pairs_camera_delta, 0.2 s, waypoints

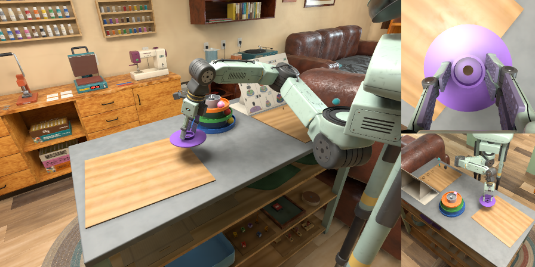R -52 -8 850, -23 77 59, 45 -45 77, 51. Base. Camera 521, -6 -87 -48

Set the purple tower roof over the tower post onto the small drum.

position x=+16 y=-44 z=+30 rotation rx=+0.1 ry=+1.9 rz=+1.1 grip=-9 | base forward=+0 left=+0 turn_left=+0.0
